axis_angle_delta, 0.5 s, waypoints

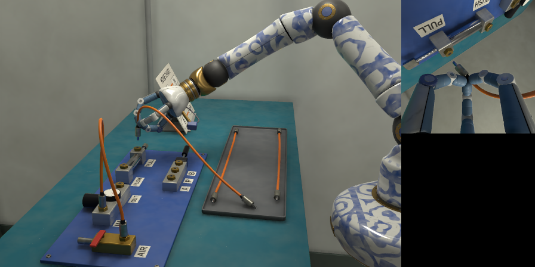R 726 -106 118, 77 45 -46, 24 46 86, 3, tips 0 -12 132, 12 3 134, -4 0 134. Base. Camera 385 995 497, 15 -93 -34, -99 -15 0

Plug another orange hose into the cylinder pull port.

position: -0.2 -0.1 -1.3; rotation: 0.82 0.57 0.00 6.9; gripper: 0.0; thumb: 0.0 0.3 -0.2; index: -1.0 -0.2 -0.7; middle: 1.0 -0.3 -0.7
base: 0.0 0.0 0.0
